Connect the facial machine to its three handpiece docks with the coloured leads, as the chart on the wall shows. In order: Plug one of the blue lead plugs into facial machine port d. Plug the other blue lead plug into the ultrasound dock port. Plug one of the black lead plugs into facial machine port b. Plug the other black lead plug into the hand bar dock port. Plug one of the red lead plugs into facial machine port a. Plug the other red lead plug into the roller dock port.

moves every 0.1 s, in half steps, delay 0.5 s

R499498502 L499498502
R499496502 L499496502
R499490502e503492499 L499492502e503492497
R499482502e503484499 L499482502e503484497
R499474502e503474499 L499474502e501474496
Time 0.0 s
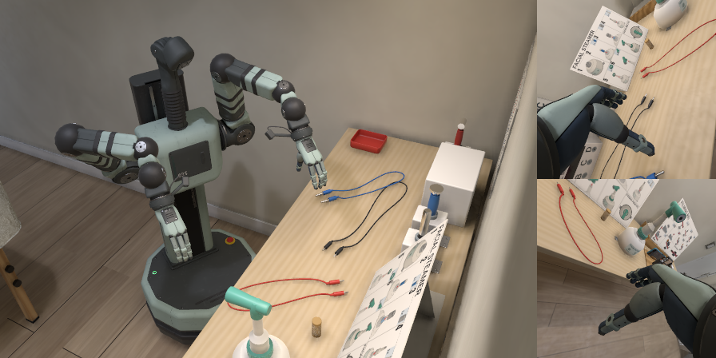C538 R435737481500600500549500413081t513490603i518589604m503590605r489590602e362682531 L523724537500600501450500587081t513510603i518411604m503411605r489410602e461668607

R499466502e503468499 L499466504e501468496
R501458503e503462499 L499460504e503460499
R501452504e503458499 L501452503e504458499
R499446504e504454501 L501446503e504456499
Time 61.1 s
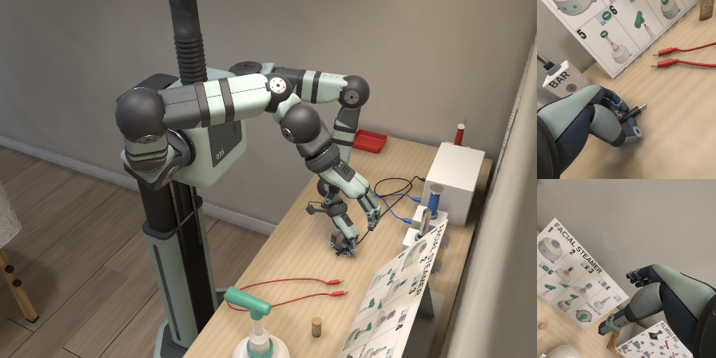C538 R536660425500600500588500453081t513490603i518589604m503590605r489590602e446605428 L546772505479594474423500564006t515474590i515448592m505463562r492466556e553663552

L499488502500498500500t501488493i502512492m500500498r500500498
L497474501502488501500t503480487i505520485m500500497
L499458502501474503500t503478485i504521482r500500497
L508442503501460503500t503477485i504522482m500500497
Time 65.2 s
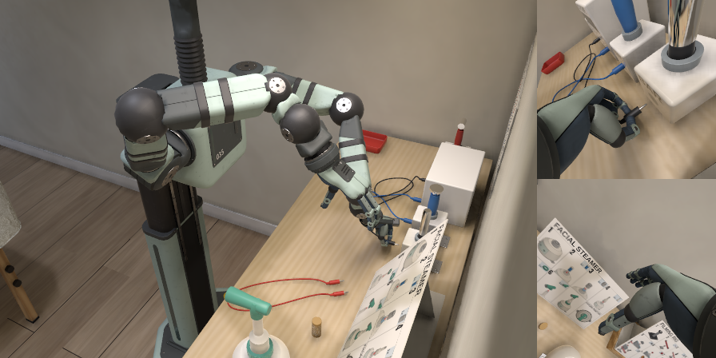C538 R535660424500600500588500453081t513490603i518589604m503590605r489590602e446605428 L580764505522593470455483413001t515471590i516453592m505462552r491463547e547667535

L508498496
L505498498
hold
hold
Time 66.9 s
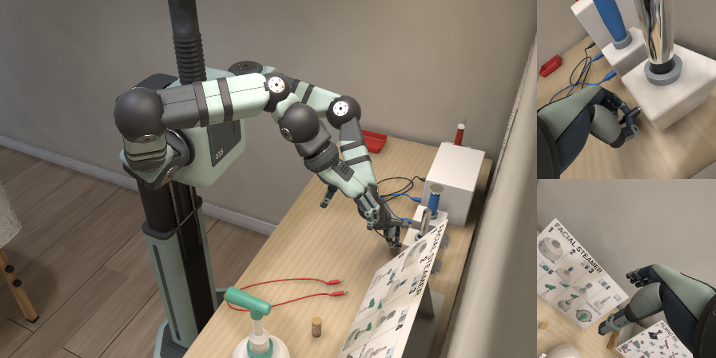C538 R535660425500600500588500453081t513490603i518589604m503590605r489590602e446605428 L585764502521593471455483413001t514471590i515453592m505462552r491463547e545668532

L493498508t504477484i506522481
L490500509
Lt503478485i505521483
Lt502482489i504518487
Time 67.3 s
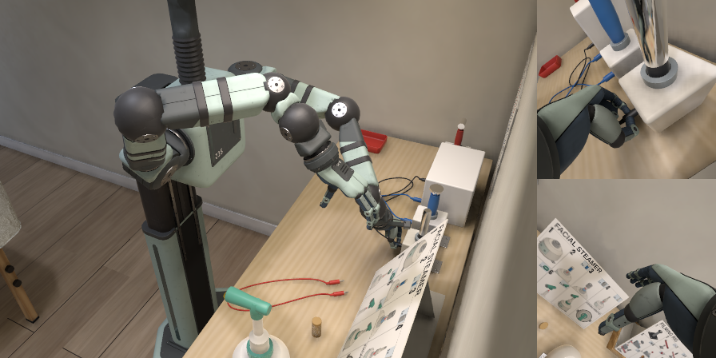C538 R535660425500600500588500453081t513490603i518589604m503590605r489590602e447605428 L586763502521593471455483413001t514471590i515453592m505462552r491463547e545669531

L494498506t503480486i505520484
Lt502483490i504516488
L496498505t500494497i501506497
L497498503t499500500i500499500
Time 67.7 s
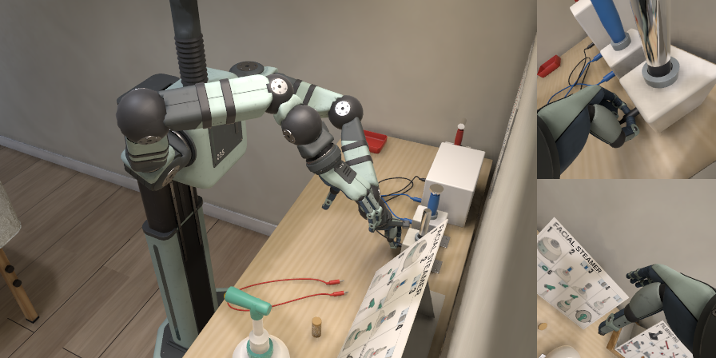C538 R536661424500600500588500453081t513490603i518589604m503590605r489590602e446605428 L586764502522593470454483413001t515471590i515453592m505462552r491463547e546668532

L499496504t500501500
Li500499500
Lt500501500i500499500
Lt500503499i500497499
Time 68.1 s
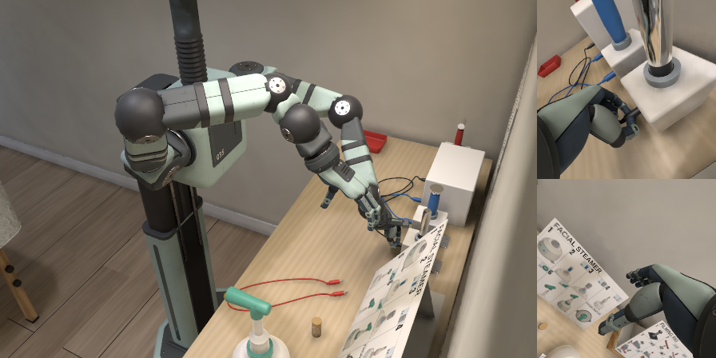C538 R536660424500600500588500453081t513490603i518589604m503590605r489590602e446605428 L586763502522593470454483413001t515471591i515453592m505462552r491463547e546668532

Lt499507499i499492499m500501503r500501502
Lt499508499i499491499m500502506r500501504
L497498501t499504500m500502506r500501504
Lt500500501m500500506r500501505
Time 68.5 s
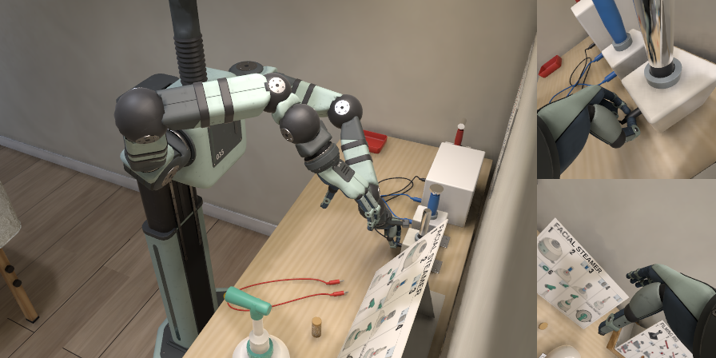C538 R535660425500600500588500453081t513490603i518589604m503590605r489590602e446605428 L586763502521593470455483413004t515473591i515452593m505462552r491463547e546667533

Lr500501504
Lt500499500m500500503r500501504
L494488506i500501500m500500502
L484470509500498500500
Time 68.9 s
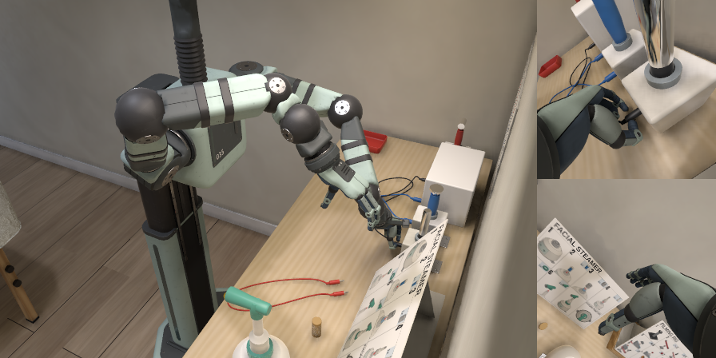C538 R535660424500600500588500453081t513490603i518589604m503590605r489590602e446605428 L586763502522593470455483413014t514480590i514443592m505464558r491464550e546667533

L473450516
L465434521503498499500e505440510
L463430531508492496500e492428493
L467434544517484493500e478432473
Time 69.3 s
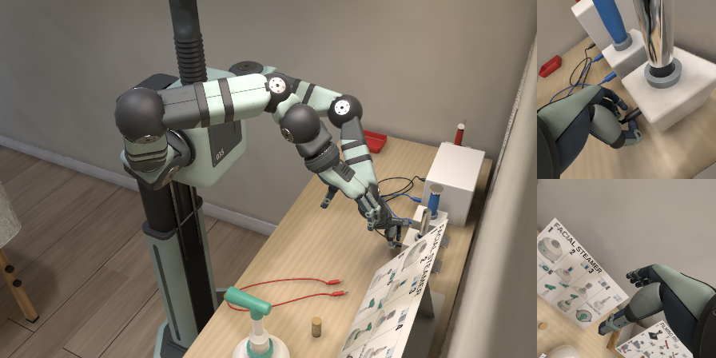C538 R535660424500600500588500453081t513490603i518589604m503590605r489590602e446605428 L585762503522593470455483413013t514479591i514442592m505464562r491466555e546667533

L476448549520480492500e474450467
L484462543517482493500e477466470
L491478531514488497500e483482477
L496490518507494498500e487490483
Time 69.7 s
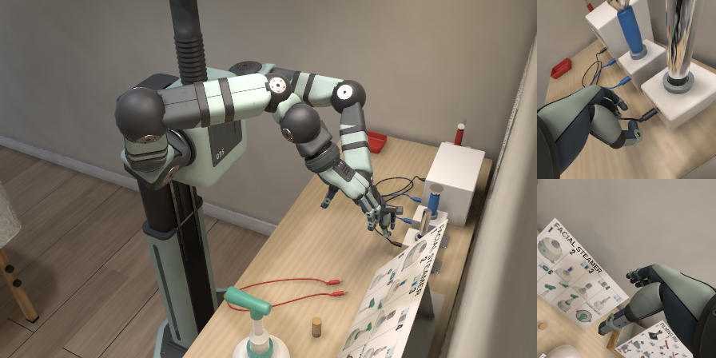C538 R536660425500600500588500453081t513490603i518589604m503590605r489590602e446605428 L579750507524593473457485411013t514479590i514443592m505463562r491466555e547654535

hold
L499498504
hold
hold
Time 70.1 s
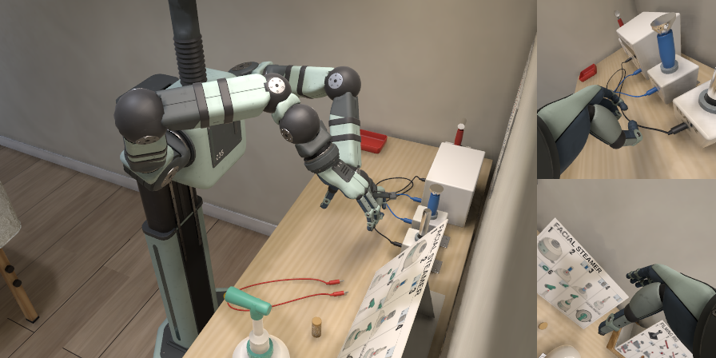C538 R535660424500600500588500453081t513490603i518589604m503590605r489590602e446605428 L576742516531594488468499405013t514479590i514443592m505463562r491466555e542646529

hold
B499497497
B496488487
B492475473
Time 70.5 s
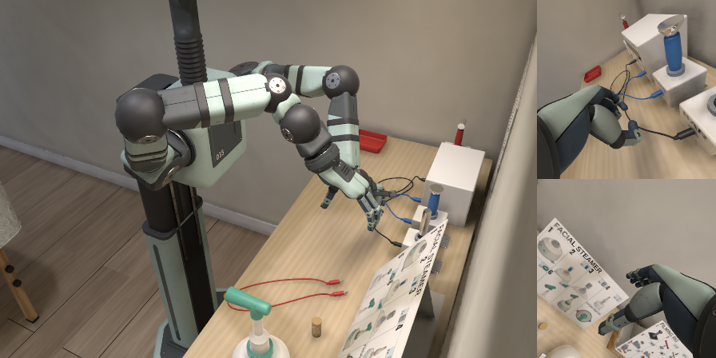C538 R535660424500600500588500453081t513490603i518589604m503590605r489590602e446605428 L576741517531595489468499405013t514479590i514443592m505463562r491466555e541645528

B488462460
B484453450
L488494492 B481447444
B481446443
L501500509500498500500 B482448445
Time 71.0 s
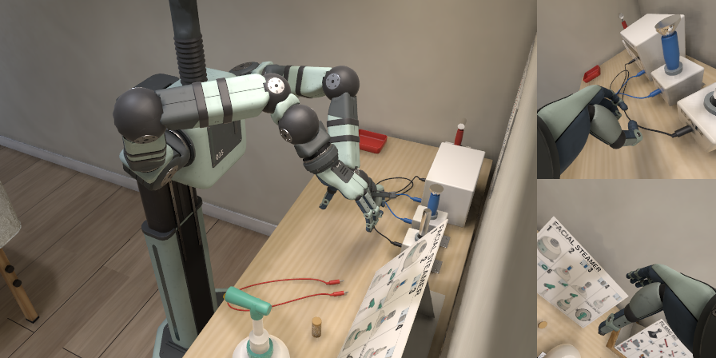C538 R532660421499600499587500451081t513490603i518589604m503590605r489590602e438605424 L574742512530595488466499406013t514479590i514443592m505463562r491466555e538645521

B484455451
B487465462
B492476474
B496489488
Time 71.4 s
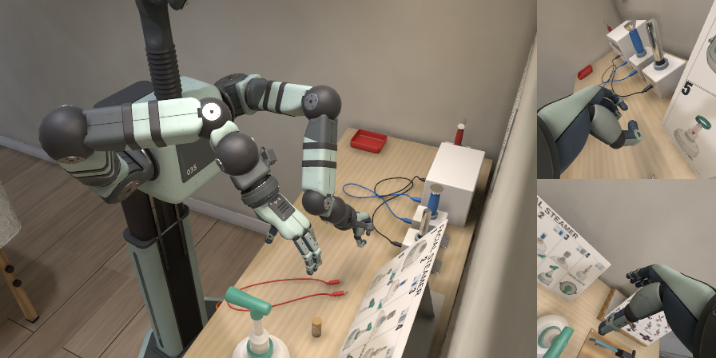C538 R497661392500600500579500438081t513490603i518589604m503590605r489590602e405605411 L552741477529595484452500412013t514479590i514443592m505463562r491466555e518645491

hold
hold
hold
hold
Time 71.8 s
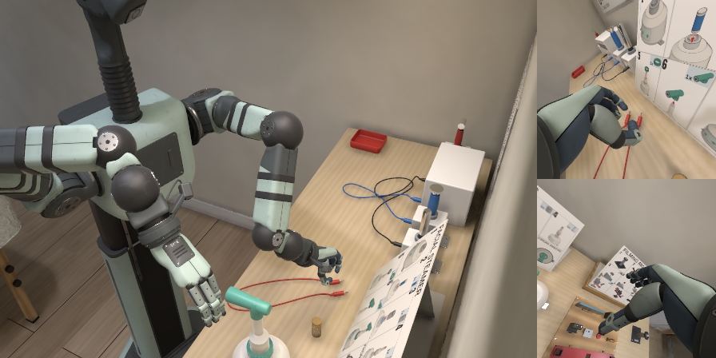C538 R464660374500600500570500428081t513490603i518589604m503590605r489590602e380605405 L530741451527595481442500419013t514479590i514443592m505463562r491466555e501645471

hold
hold
hold
hold
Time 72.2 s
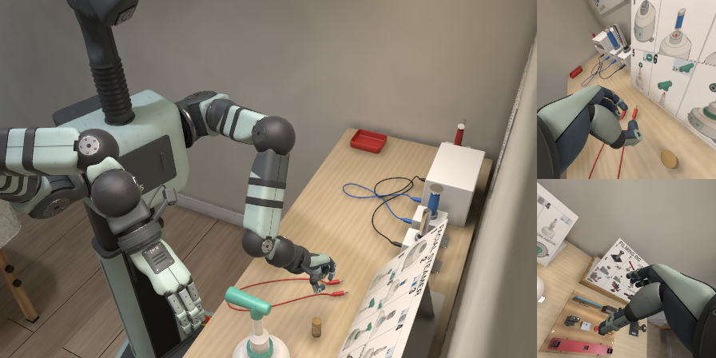C538 R463660374499600500569500428081t513490603i518589604m503590605r489590602e379605405 L530742450526595481441499419013t514479590i514443592m505463562r491466555e500645471

hold
hold
L499510525500490500500e497502497
L503522552500480500500e497502497
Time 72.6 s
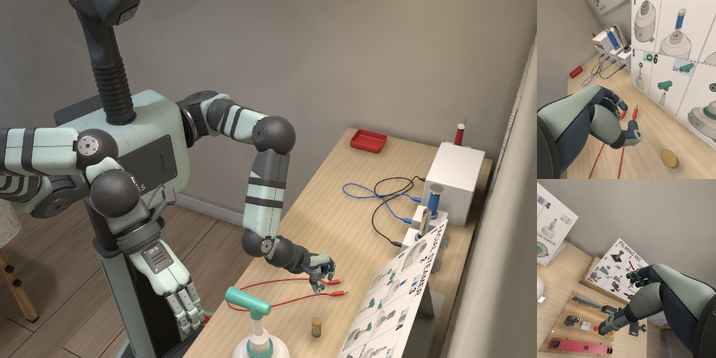C538 R461660373500600500569500428081t513490603i518589604m503590605r489590602e378605405 L529741449526595481441500419013t514479590i514443592m505463562r491466555e500645470

L505534574500470500500e508512503
L509546588500464500500e525530513
L509558588500464500500
L507566581500472500500
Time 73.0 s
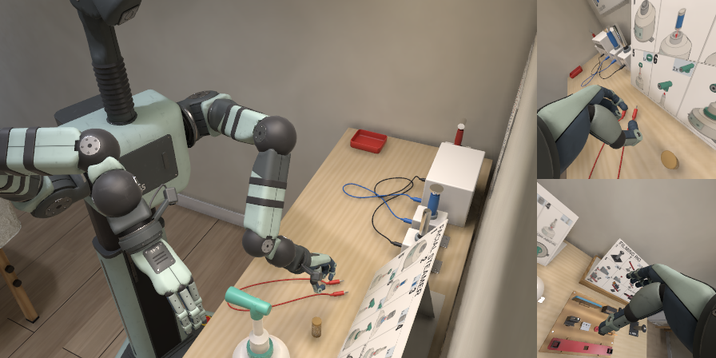C538 R462660374500600500569500428081t513490603i518589604m503590605r489590602e378605405 L529742449526595481442500419013t514479590i514443592m505463562r491466555e500645470

L505558563500480500500
L503544544500486500500
L502524524500492500500
L499510510
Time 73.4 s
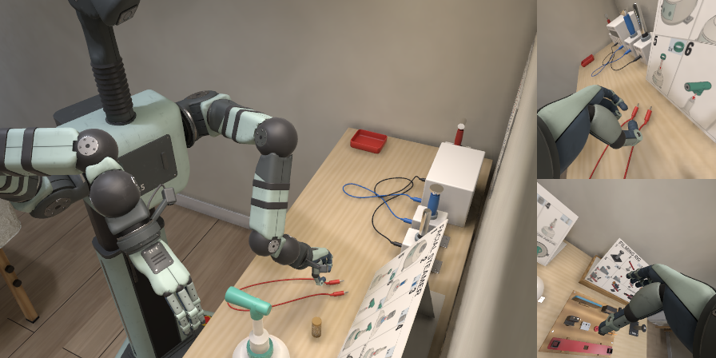C538 R462660373500600500569500428081t513490603i518589604m503590605r489590602e378605405 L531750465530595487461500408013t514479590i514443592m505463562r491466555e504650473

hold
hold
hold
L514520497500498500500
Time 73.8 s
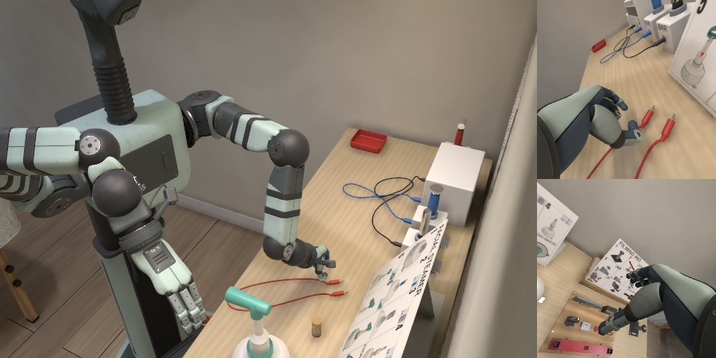C538 R462660374500600500569500428081t513490603i518589604m503590605r489590602e378605405 L532762477531595492475500403013t514479590i514443592m505463562r491466555e508658475

L527540490
L524544494
L511536498
L503524503
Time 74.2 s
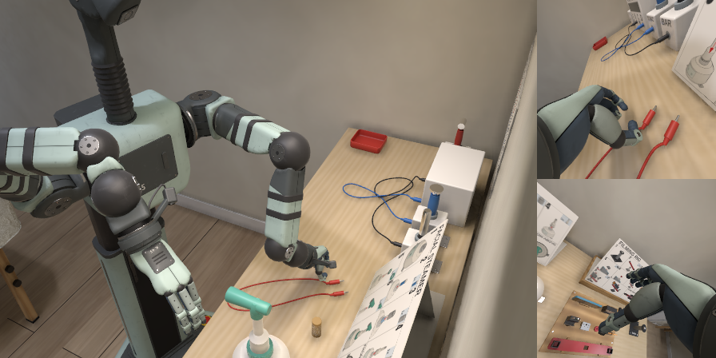C538 R462660374500600500569500428081t513490603i518589604m503590605r489590602e378605405 L532762477531595492475500403013t514479590i514443592m505463562r491466555e508658475

L499514504
hold
L499502502
hold
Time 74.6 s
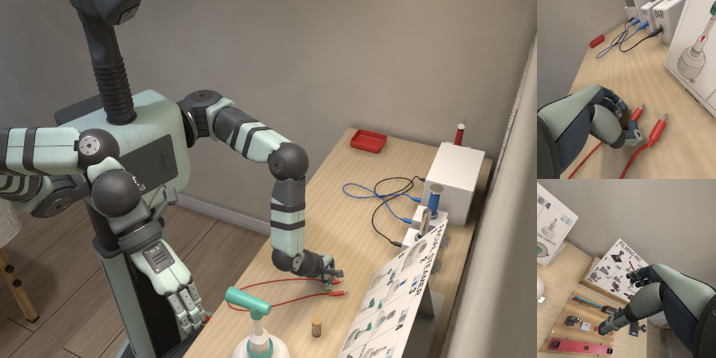C538 R462661373500600500569500428081t513490603i518589604m503590605r489590602e378605405 L537771475531595492476500403013t514479590i514443592m505463562r491466555e507667474

hold
L499498502t500499500i500502500
L499496502t500495500i500505500
hold
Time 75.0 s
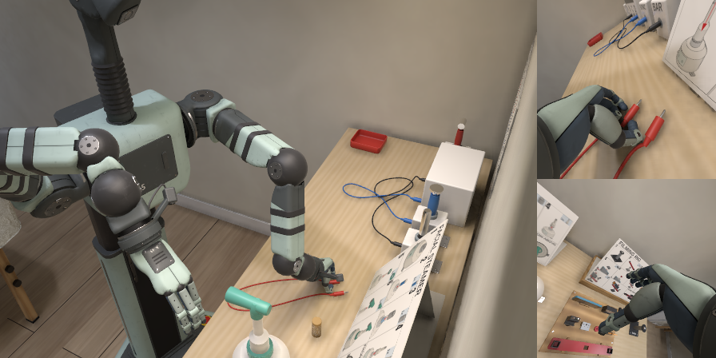C538 R462660374500600500569500428081t513490603i518589604m503590605r489590602e378605405 L537773476531595492476500403013t514479590i514443591m505463562r491466555e507669474

L499496502i501505500
Li501505500
Lt501498500i501505500
Li500505500
Lt500498499i500504498
L499494502t501488494i502512492m500500498r500500498
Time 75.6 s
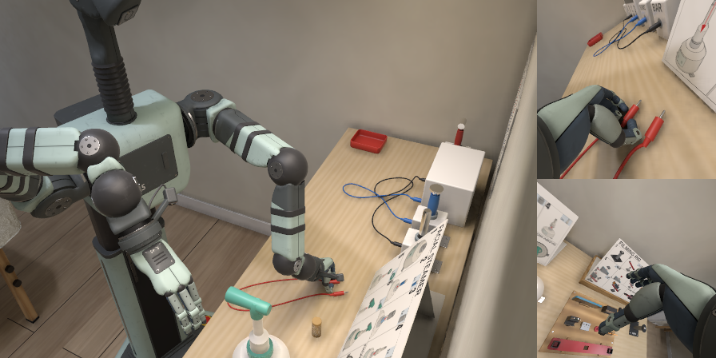C538 R462660374500600500569500428081t513490603i518589604m503590605r489590602e378605405 L537772476531595492476500403007t514475590i515447592m505463562r491466555e507668474

L499482502t503480487i505518485m500500497
L499450502t503478486i504519485r500500498
L499420502t504477485i503521484m500500497r500500498
L497406501i505521484m500500497r500500498
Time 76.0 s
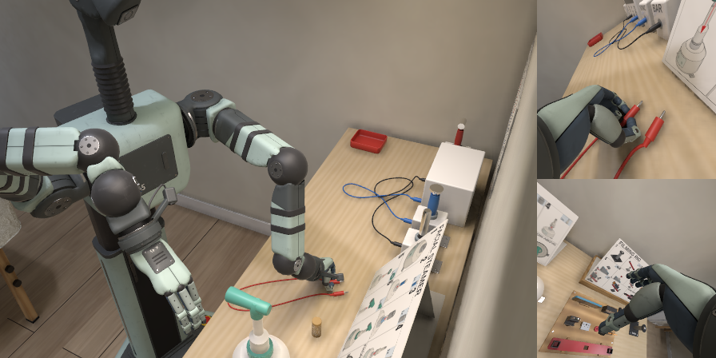C538 R462660374500600500569500428081t513490603i518589604m503590605r489590602e378605405 L537772476531595492476500403004t515474591i515451592m505463562r491466555e507668474

L497410501i505521483r500500498
L499442502m500500497r500500498
hold
Li505521482m500500498r500499498
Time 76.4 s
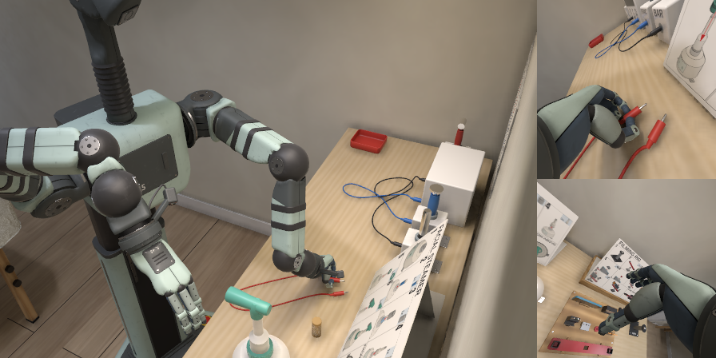C538 R462660374500600500569500428081t513490603i518589604m503590605r489590602e378605405 L537765476531595492476500403001t514471589i516453591m505463560r491466553e508659475

Lm500500498r500499498
hold
Lm500499498r500499498
B501503503
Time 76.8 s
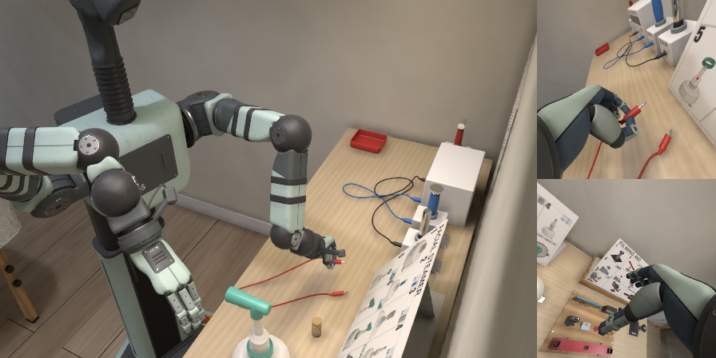C538 R462660374500600500569500428081t513490603i518589604m503590605r489590602e378605405 L537750476531595492476500403000t514471590i516453592m505463556r491466551e509648478

B504513513
B508528526
B511541539
B513551549
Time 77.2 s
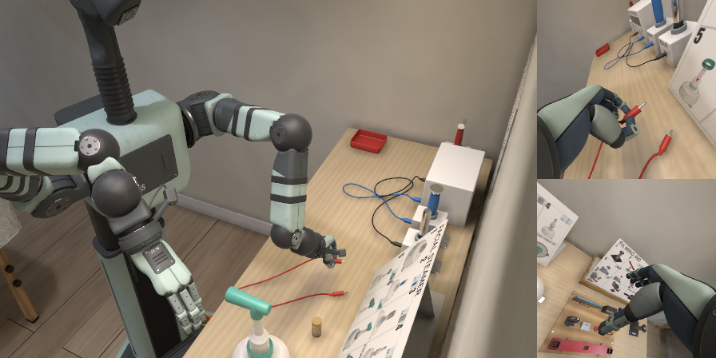C538 R462661374500600500569500428081t513490603i518589604m503590605r489590602e378605405 L537750476531595492476500403000t514471590i516453592m505463554r491465548e509648478

B514557555
B515559556
B514556553
B512548546
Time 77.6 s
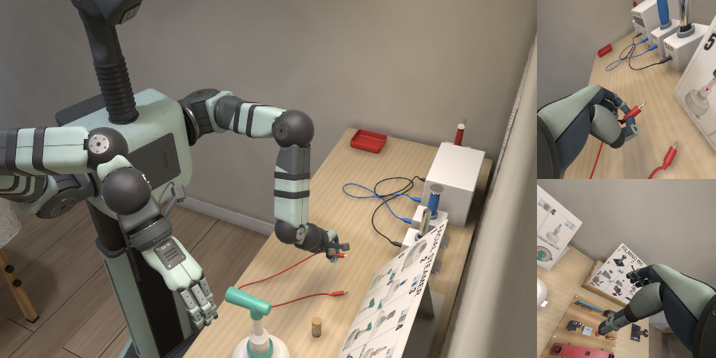C538 R473661379501600501572500431081t513490603i518589604m503590605r489590602e395605408 L543750485532594494481501402001t514471590i516453592m505462553r491464547e520649490

B509536536
L493494495 B506523523
B503510510
hold
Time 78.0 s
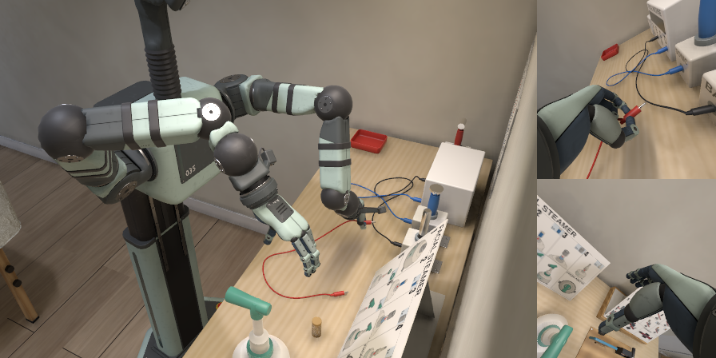C538 R517661407499600500583500444081t513490603i518589604m503590605r489590602e431605421 L568751522532595499497500400001t514471590i516453592m505462553r491464547e542648522

hold
hold
hold
hold
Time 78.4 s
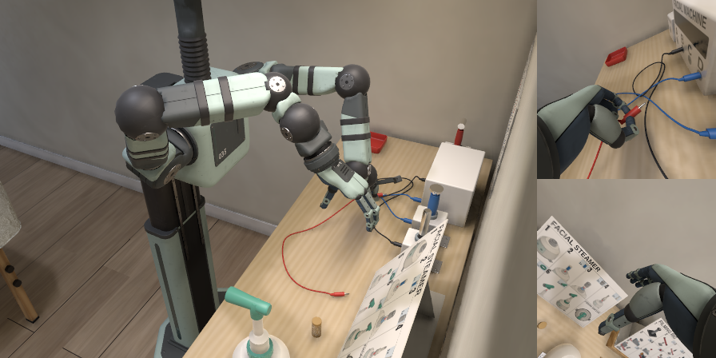C538 R537660426499600499588500452081t513490603i518589604m503590605r489590602e446605428 L577751545532595502506500400001t514471590i516453592m505462553r491464547e549648538

hold
hold
hold
hold
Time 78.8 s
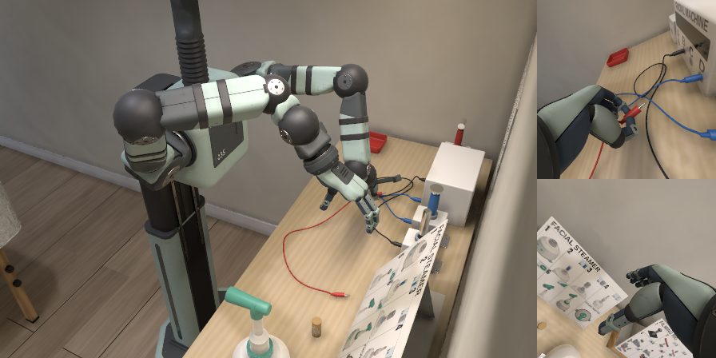C538 R535661423500600500587500451081t513490603i518589604m503590605r489590602e446605428 L576750543533595502506500400001t514471590i516453592m505462553r491464547e549648537

hold
L515500524497506501500
L532502548496514501500
L549504571494520500500
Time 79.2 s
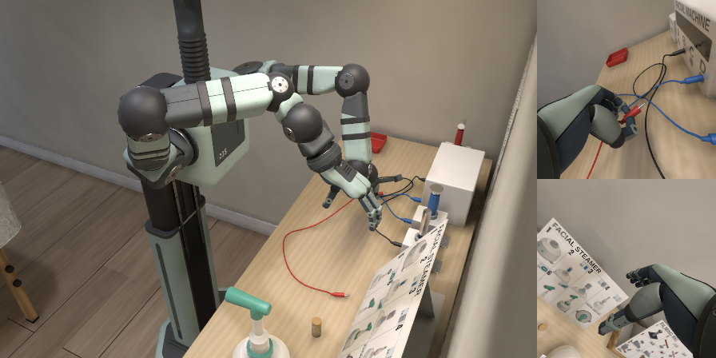C538 R536660424500600500588500452081t513490603i518589604m503590605r489590602e447605428 L577750544532595502506500400001t514471590i516453592m505462553r491464547e549648538

L557506584493524502500
L561504592491526501500
L561504592491526501500
L561504590491526501500
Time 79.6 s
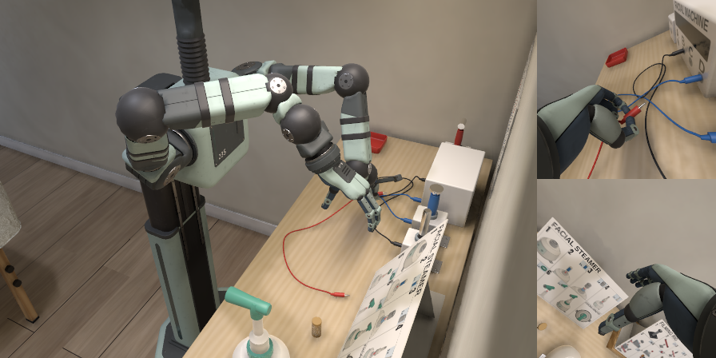C538 R536660424500600500587500452081t513490603i518589604m503590605r489590602e447605428 L579750547532595500503499400001t514471590i516453592m505462553r491464547e551647542

L562504588491526501500
L562506588492528499500
L563512584492528499500
L567524573493524502500
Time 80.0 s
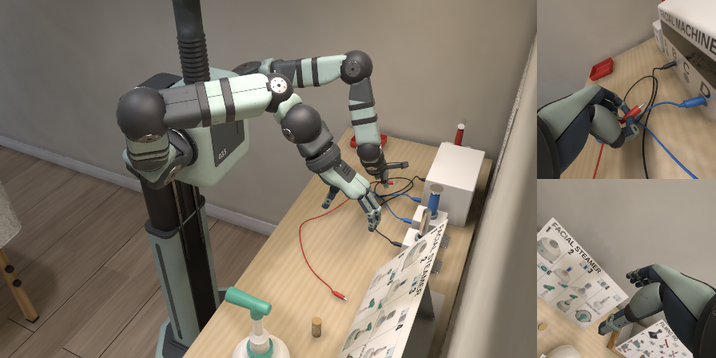C538 R536660424500600500587500452081t513490603i518589604m503590605r489590602e446605428 L591752563530595489486493401001t514471590i516453592m505462553r491464547e554644559

L568536560495520502500
L558540540496516501500
L541534521498510499500
L521520506
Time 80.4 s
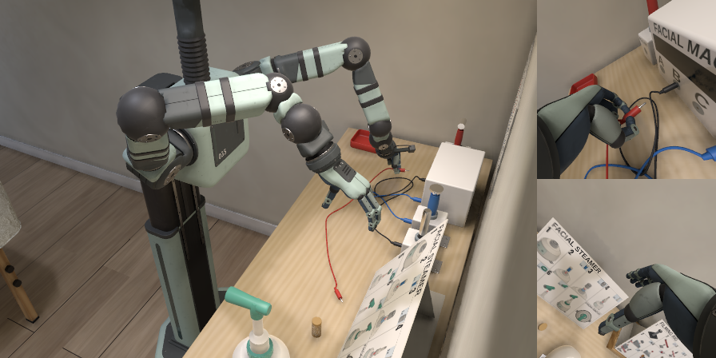C538 R536660424500600500587500452081t513490603i518589604m503590605r489590602e447605428 L605754581526594478467487406001t514471590i516453592m505462553r491464547e555645576

L506508500500502500500
hold
hold
hold
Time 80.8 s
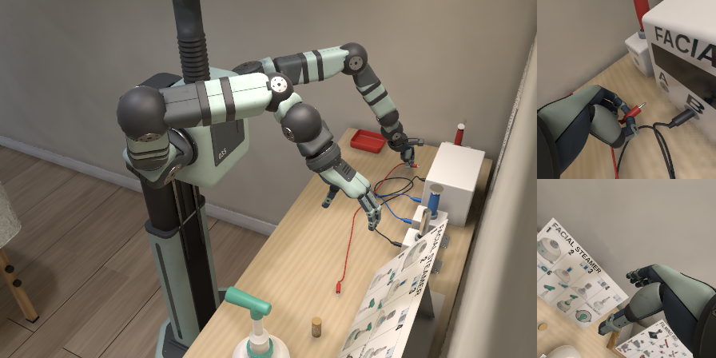C538 R536660424500600500587500452081t513490603i518589604m503590605r489590602e447605428 L619761592522593471455483412001t514471590i516453592m505462553r491464547e556657581

hold
hold
hold
L496496499
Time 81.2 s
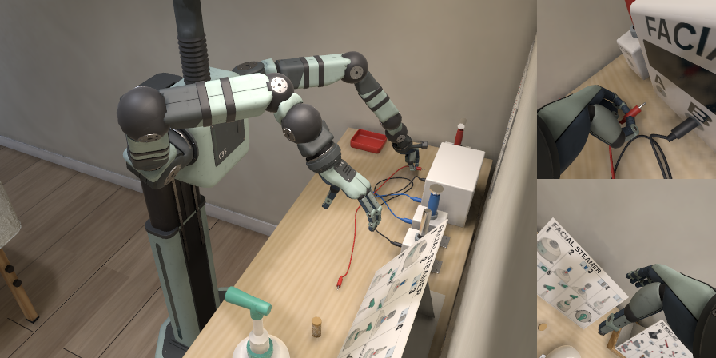C538 R536660424500600500587500452081t513490603i518589604m503590605r489590602e446605428 L621764592521593470453483413001t514471590i516453592m505462553r491464547e556659580

L494496498
hold
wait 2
L506498496
L513500494
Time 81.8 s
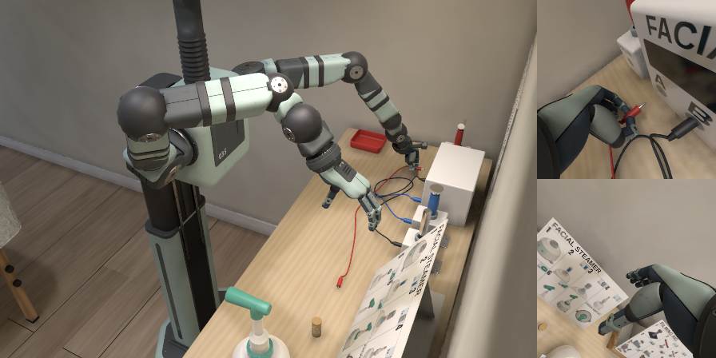C538 R536660424500600500587500452081t513490603i518589604m503590605r489590602e447605428 L621764592521593470454483413001t514471590i516453592m505462553r491464547e556659580

L517502493
L515502493
L511500493
L503498497
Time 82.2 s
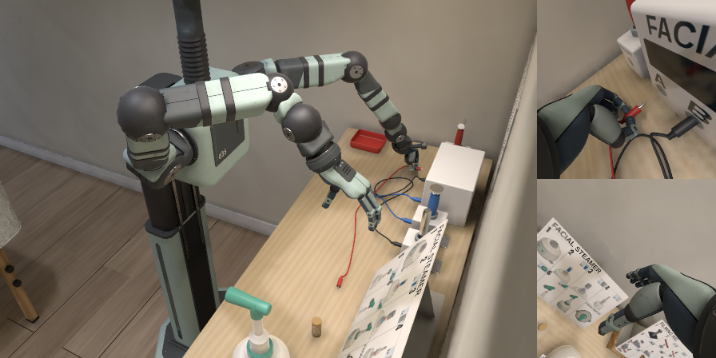C538 R536660424500600500587500452081t513490603i518589604m503590605r489590602e447605428 L621764592521593470454483413001t514471590i516453592m505462553r491464547e556659580

hold
L498496499
hold
L498498499
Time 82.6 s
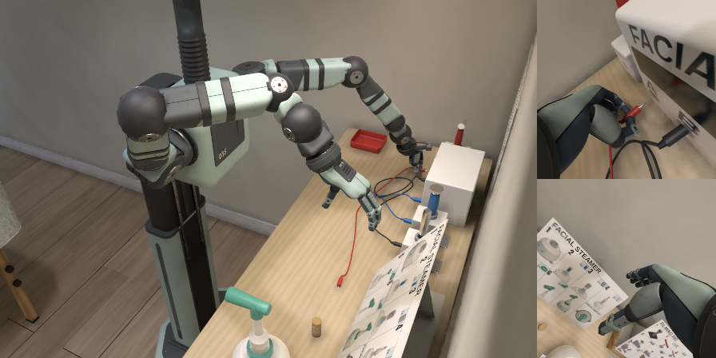C538 R536660424500600500587500452081t513490603i518589604m503590605r489590602e447605428 L625764591521593470454483413001t514471590i516453592m505462553r491464547e556662578

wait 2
L503498497
L510498495
L511498493
L508498494
